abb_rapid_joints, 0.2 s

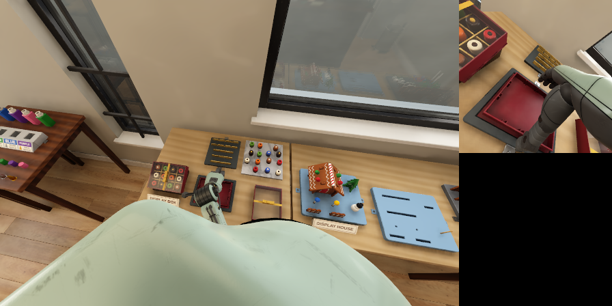R joints -68 -11 111 -21 -70 35, 283 360 46, -1 -1 -100, 82 57 -1, 115, tips 20 -26 140, 27 139 141, 6 139 142, -16 140 137. Torso joints 747. Base. Head 44 56. Camera 81 49 915, 40 39 -83, 69 -72 0
MoveAbsJ [-67.7,-11.3,111.2,-20.5,-69.6,35.1], vmax, fine, tool0;
g_MoveTo 115.2;
Set_thumb [19.9,-25.6,139.8];
Set_index [27.5,138.6,141.3];
Set_middle [5.6,138.7,141.8];
Set_ring [-16.0,139.5,137.3];
Set_torso [747.3];
Set_base [0.0,0.0,0.0];
Set_head [44.0,56.1];

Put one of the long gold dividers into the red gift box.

MoveAbsJ [-67.6,-11.0,113.7,-20.2,-72.3,33.9], vmax, fine, tool0;
Set_thumb [19.6,-26.4,139.6];
Set_index [27.4,138.7,141.2];
Set_middle [5.7,138.8,142.0];
Set_ring [-16.0,139.3,137.3];
Set_head [43.8,56.1];
